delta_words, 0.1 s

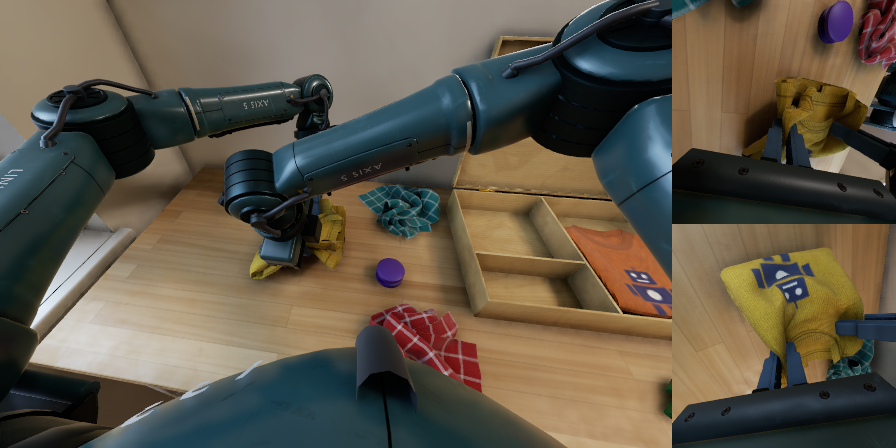R -56 353 285, 13 92 37, 14 -38 91, 9. L -41 352 389, 1 92 -39, -15 -38 -91, 7. Base. Head 8 46. Camera 1174, 0 72 70, 100 0 0

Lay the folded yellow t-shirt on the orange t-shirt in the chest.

R up 3 tipaway 0 close 4 L up 3 tipaway 0 close 2 B500500500 E501500
